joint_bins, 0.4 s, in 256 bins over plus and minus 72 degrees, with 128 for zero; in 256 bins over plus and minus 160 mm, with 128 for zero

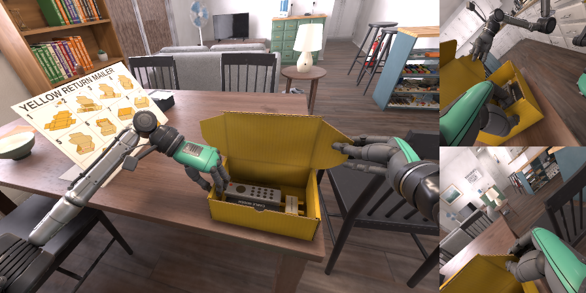R joints 28 18 -14 130 12 -66 96, 585 -92 927, 54 78 -32, 79 -60 -12, 0, tips 15 40 123, 22 51 125, 5 54 125, -13 58 121, -27 49 109. L joints 46 44 -20 100 98 -87 -59, 502 167 814, 1 -25 -97, 0 97 -25, 3, tips 14 -39 123, 20 -57 125, 5 -57 125, -10 -43 56, -22 -41 51. Torso joints 139. Base. Head 18 22. Camera 205 28 1188, 75 29 -60, 30 -95 -8

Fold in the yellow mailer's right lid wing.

130 120 115 131 97 114 143 1 128 128 128 128 128 128 128 128 128 128 128 128 128 128 128 128 128 128 128 128 128 128 0 128 128 128 128 128 128 128 128 128 128 128 128 128 128 128 128 128 128 128 128 128
